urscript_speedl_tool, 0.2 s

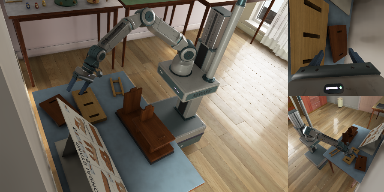R -242 843 866, -42 73 -53, -51 -68 -52, 83. Base. Camera 939, 9 69 72, 99 -14 0

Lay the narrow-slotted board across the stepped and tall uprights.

speedl(in_tool([-0.103, 0.043, 0.009, -0.16, -0.17, -0.03]), a=5)
rq_move(62)
set_base([0.000, 0.000, 0.00])
